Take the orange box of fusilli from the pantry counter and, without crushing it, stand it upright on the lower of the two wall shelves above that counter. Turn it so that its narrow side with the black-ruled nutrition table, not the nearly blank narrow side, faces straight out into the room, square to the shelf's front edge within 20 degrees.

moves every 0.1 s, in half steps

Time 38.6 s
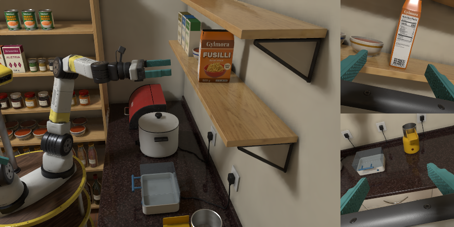C528 R368647424588545516518499402110e294608500 L502587511600491502502500400110e375611574

hold
hold
L497498503
hold
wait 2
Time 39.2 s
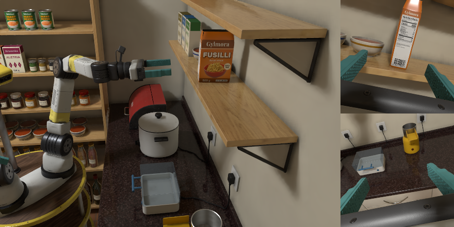C528 R368647424588545516518499402110e294608500 L502587512600491502502500400110e375611574

hold
hold
hold
hold
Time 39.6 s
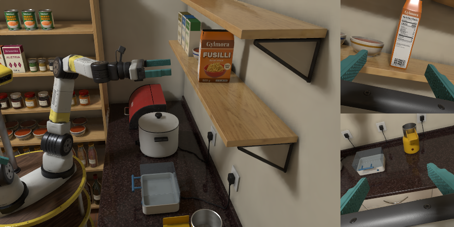C528 R368647424588545516518499402110e294608500 L502587512600491502502500400110e375611574

hold
hold
hold
hold
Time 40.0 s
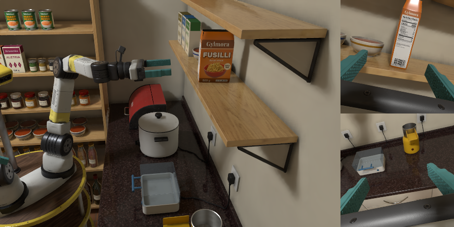C528 R368647424588545516518499402110e294608500 L502587512600491502502500400110e375611574

done
